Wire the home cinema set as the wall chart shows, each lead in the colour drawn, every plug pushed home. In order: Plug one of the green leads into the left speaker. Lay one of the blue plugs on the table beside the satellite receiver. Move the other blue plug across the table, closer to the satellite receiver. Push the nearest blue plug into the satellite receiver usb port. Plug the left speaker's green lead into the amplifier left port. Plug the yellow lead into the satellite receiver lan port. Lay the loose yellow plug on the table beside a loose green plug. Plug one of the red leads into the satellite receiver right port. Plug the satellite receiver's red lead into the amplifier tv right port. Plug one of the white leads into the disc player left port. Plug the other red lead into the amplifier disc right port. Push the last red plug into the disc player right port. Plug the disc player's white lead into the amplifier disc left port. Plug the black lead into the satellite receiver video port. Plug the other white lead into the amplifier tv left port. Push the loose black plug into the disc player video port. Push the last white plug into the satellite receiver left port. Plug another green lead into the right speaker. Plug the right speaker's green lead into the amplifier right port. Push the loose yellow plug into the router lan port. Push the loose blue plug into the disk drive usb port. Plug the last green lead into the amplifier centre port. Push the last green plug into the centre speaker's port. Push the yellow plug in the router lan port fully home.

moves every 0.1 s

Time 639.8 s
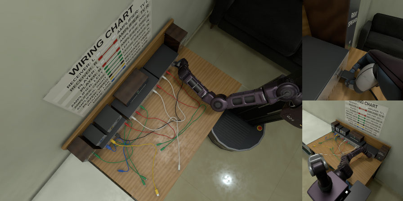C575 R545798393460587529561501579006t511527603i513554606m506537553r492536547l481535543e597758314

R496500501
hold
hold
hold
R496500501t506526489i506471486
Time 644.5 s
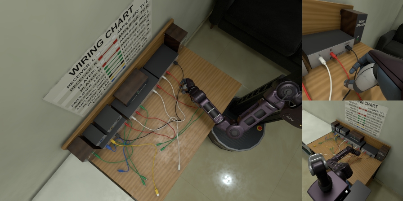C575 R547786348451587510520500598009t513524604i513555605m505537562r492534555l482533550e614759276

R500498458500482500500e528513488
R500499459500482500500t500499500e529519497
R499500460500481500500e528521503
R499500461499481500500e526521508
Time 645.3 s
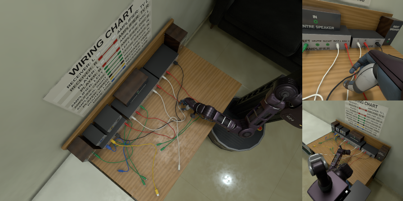C575 R546786312453587484466499594010t513523605i513555605m505537563r492534555l482533550e636774279

R499500463499481500500e509515521
R499499463500481500500e505513522
R499499463500481500500e502512523
R498500463499481500500e498511524
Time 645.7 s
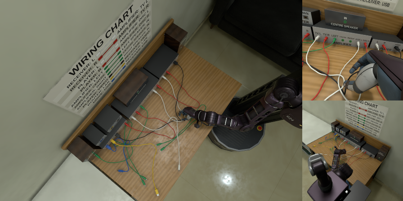C575 R546786296459587471442499581010t513523605i513555605m505537563r492534555l482533550e639780288

R498500462499482500500e494508524
R498500462500482500500e494504517
R498500461500481500500
R498500460499481500500
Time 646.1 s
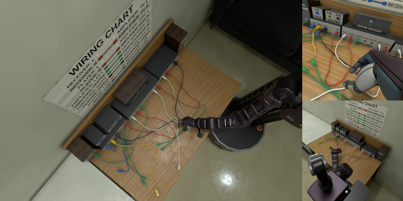C575 R546787278469587461422500562010t513523605i513555605m505537563r492534555l482533550e637781294

R498501459499482500500
R498501458499482500500e494495490
R497501457499482501500e493493488
R497501454500482501500e490493490
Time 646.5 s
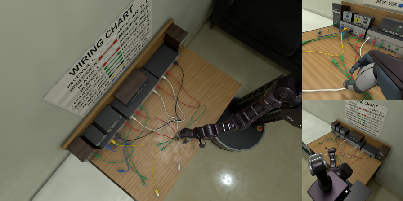C575 R545788259481587454408500539010t513523605i513555605m505537563r492534555l482533550e634779290

R498502452500482500500e489490487
R498503451500482500500e493485475
R498504453499484500500e497482470
R498506456499487500500e497482473
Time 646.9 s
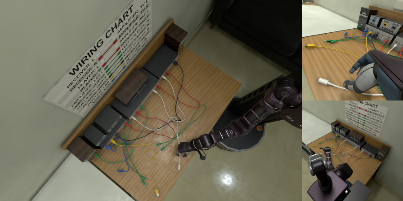C575 R544789238493587450401501514010t513523605i513555605m505537563r492534555l482533550e631773281

R499509467500490501500e498485480
R499511481500493501500e499490488
R500508491e500495494
hold
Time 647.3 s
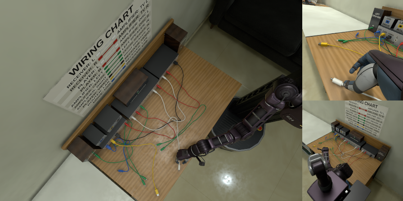C575 R544793230497587450400500506010t513523605i513555605m505537563r492534555l482533550e631769275

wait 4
R501499501
hold
hold
hold
R500510493500501500500e497502504
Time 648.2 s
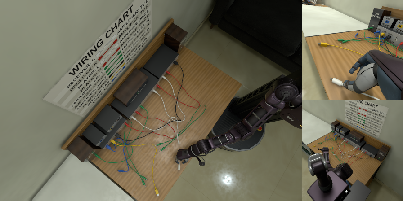C575 R544794230497586450400500506010t513523605i513555605m505537563r492534555l482533550e631769275

R499520485500503500500e493503508
R499523485e491502509
R500521489500502500500e492501508
R501517494e494501507
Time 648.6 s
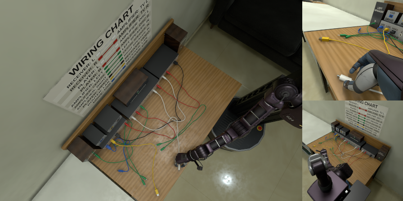C575 R543804224496587451400501510010t513523605i513555605m505537563r492534555l482533550e627769278

R501513498e496502506
R501507499e498502504
R501502500e499501502
hold
hold
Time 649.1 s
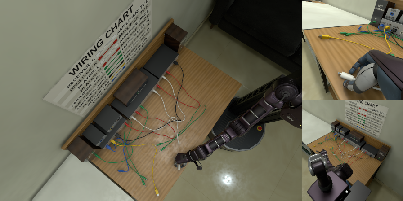C575 R543806224495586450400500510010t513523604i513555605m505537563r492534555l482533550e626770280

Rt499505500i499497500
hold
Ri500496500
Rt499506499i500496500
Ri500496500
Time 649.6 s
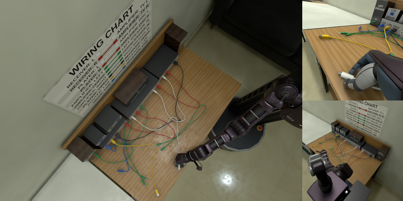C575 R543806224496586450400501510005t514527605i513551605m505537563r492534555l482533550e626770280

Rt499505499i501496500
Ri500496499
Rt500510497i502491497m500500498r500500498l500500498
Rt501516494i503486494m500500497
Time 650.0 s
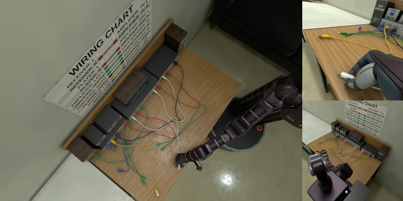C575 R543806224495586450400500510003t514528605i513550605m505537562r492534555l482533550e626770280

Rt501517494i503486494r500500497
Rt501517494i502485494m500500497l501500498
R501498500m500500497r500500498
R501494500r500500498l501500498
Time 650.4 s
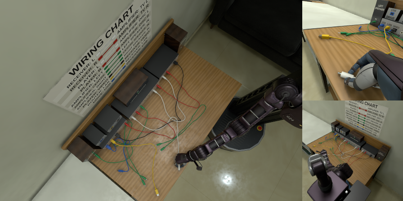C575 R543806224496587450400501510001t514529604i514549605m505537558r492534552l483533547e626770280

R501489500t501514495i501487495m500500497r500500498l500500498
R501486500t501508497i501492497r500500498
R501486500t501507498i501493498m500500498r500500498l500500498
R501486500i501493498m500500498r500501498
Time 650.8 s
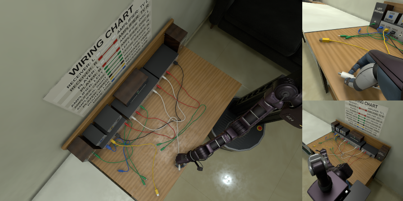C575 R543801224495587450400500510002t514529604i514550605m505537555r492533550l482533545e626770279

R501491500m500501498l500501499
hold
hold
R501491500r499501500
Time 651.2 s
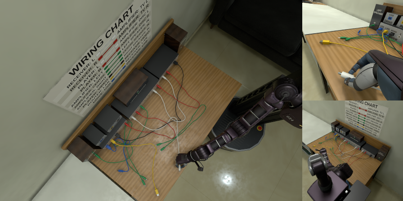C575 R543799224496587450400500510002t514529604i513550605m505538554r492534548l482534544e626769279

R501481500
R501472500
R501466500
R501459500
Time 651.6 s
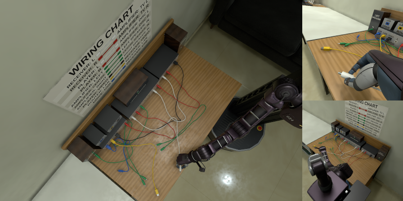C575 R543788224495587450400500510002t514529604i513550605m505538554r491535548l482534544e625768277

R501454500
R501450500t501508498i501492497
R501451500t501510497i501490497r500501499l500501499
R501451500t502512496i502489496e494478482
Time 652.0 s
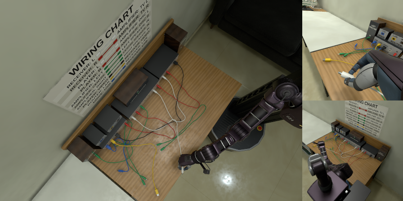C575 R543768224495587450400500510002t514529604i513550605m505538554r491535548l482534544e622762273

R500451500t502510497i502491497m500500499e506466465
R502458500t502511496i502489496e513461461
R503466499t502513496i502487495e511464469
R502480500t502514495i502486494e506478483
